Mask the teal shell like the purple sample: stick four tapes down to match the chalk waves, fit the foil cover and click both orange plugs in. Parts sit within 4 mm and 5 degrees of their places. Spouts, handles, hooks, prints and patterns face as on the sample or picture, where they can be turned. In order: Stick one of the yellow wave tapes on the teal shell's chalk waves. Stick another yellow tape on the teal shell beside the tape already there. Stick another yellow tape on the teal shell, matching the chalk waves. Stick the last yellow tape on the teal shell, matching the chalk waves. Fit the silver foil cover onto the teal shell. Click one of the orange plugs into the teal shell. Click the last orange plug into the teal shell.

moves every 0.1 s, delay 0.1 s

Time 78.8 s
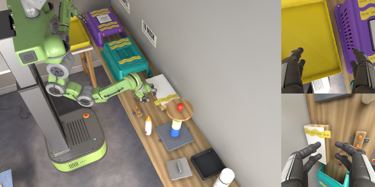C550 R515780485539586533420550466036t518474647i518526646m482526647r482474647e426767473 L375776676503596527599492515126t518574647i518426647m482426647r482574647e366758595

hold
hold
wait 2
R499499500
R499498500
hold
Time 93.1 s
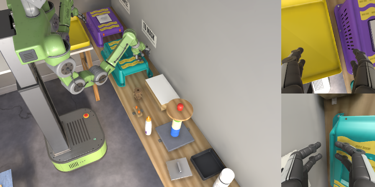C550 R509782578537588531419547465035t518474647i518525646m482527647r482474647e437762510 L375777676503596527599492515126t518574647i518426647m482426647r482574647e366758594

R483501491
R476501488i500503501
R472500487i500504501
R472500486i500505501
R472500486i500506501
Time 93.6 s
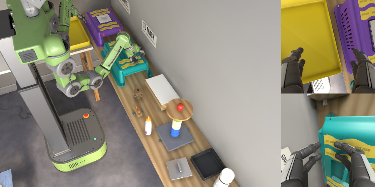C550 R497782572537587532419547465033t518474647i518523646m482527647r482474647e428768504 L375777676503596527599492515126t518574647i518426647m482426647r482574647e366758594

R472501487
R473501487i500506501
R473501486
R472501486i500507502
R472501487
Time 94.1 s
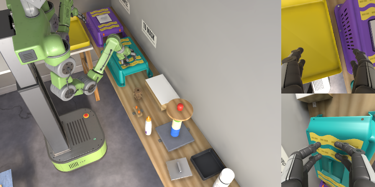C550 R484782567537587532419548465034t518474647i518524646m482527647r482474647e420771498 L375777676503596527599492515126t518574647i518426647m482426647r482574647e366758595

R476501489i500507502
R481501491i500508502
R489501494
hold
Ri500508502
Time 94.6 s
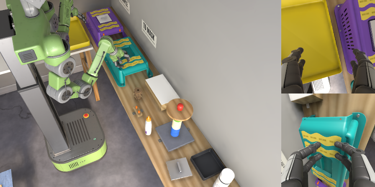C550 R474782563537587532419547465035t518474647i518524646m482527647r482474647e414772492 L375777676503596527599492515126t518574647i518426647m482426647r482574647e366758595

Ri500509502
R499500499
R498492498
R496482496501500499500i500509501
R496473489504501499500i500503500
R495471481507502500500i500496499
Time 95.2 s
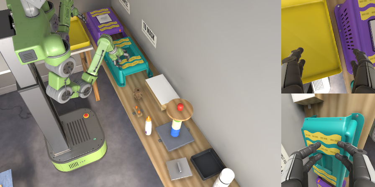C550 R473778562538587532419548465043t518474647i518533648m482527647r482474647e414771492 L375777676503596527599492515126t518574647i518426647m482426647r482574647e366758595

R497475469511502501500i500494499
R500480460514503502500i500495499
R501483455515504503500
R501484455516504503500
R501485457515503503500i500499500
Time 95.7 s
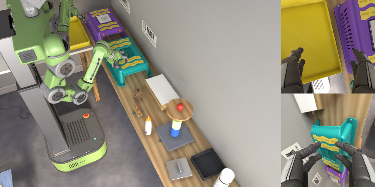C550 R472766544538578549417552481037t518474647i518527647m482527647r482474647e409773482 L375777676503596527599492515126t518574647i518426647m482426647r482574647e366758595

R501487461513503503500
R500489470510502502500
R500492478508502501500
R500496487
hold
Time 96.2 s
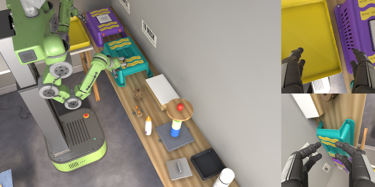C550 R472760529538568562415552495036t518474647i518526647m482527647r482474647e402776476 L375777676503596527599492515126t518574647i518426647m482426647r482574647e366758595

hold
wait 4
R500500498
hold
R500500499
hold
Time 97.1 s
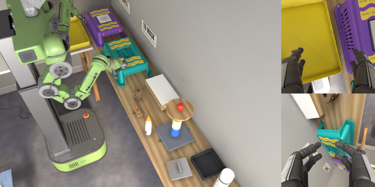C550 R472760528538568562415552495036t518474647i518526647m482527647r482474647e402777476 L375777676503596527599492515126t518574647i518426647m482426647r482574647e366758595

R500500499501500500500
hold
Re504503502
hold
Re509505503
Re508504503
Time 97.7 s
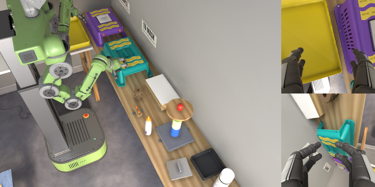C550 R472760528538568563415552495036t518474647i518526647m482527647r482474647e403778477 L375777676503596527599492515126t518574647i518426647m482426647r482574647e366759595

hold
hold
hold
B500498500
B497491500
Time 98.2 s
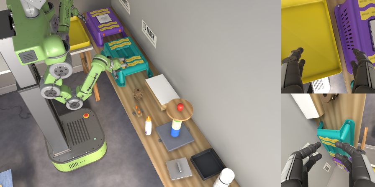C550 R472760528538568563415552495036t518474647i518526647m482527647r482474647e404779477 L375777676503596527599492515126t518574647i518426647m482426647r482574647e366758595

B493480500
B489467500
B486455500
B483446500
B481440500
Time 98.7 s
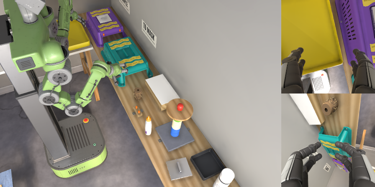C550 R474760513538568563415552495036t518474647i518526647m482527647r482474647e405779464 L376777660503596527599492515126t518574647i518426647m482426647r482574647e367758581

B480438500
B479437500
B480439500
R499499500500500500500 B481443500
B484450500
